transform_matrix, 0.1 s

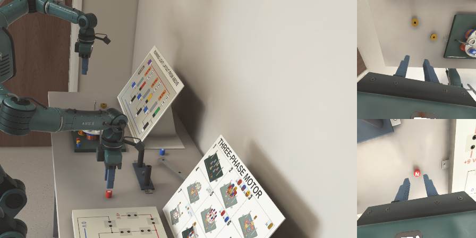R 448 -406 59, 0 0 -100, -1 -100 0, 36. L 439 281 177, 0 0 -100, -21 -98 0, 37. Base. Camera 188 -1735 896, 30 86 -41, 95 -27 13
right matrix: 1.000 -0.012 -0.005 0.448 -0.012 -1.000 0.003 -0.406 -0.005 -0.003 -1.000 0.059; gripper: 0.036
left matrix: 0.978 -0.211 0.001 0.439 -0.211 -0.978 0.005 0.281 0.000 -0.005 -1.000 0.177; gripper: 0.037
base: 0.000 0.000 0.000

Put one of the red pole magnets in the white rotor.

right matrix: 1.000 -0.013 -0.005 0.450 -0.013 -1.000 0.003 -0.408 -0.005 -0.003 -1.000 0.048
left matrix: 0.977 -0.211 0.002 0.439 -0.211 -0.977 0.005 0.281 0.001 -0.005 -1.000 0.177
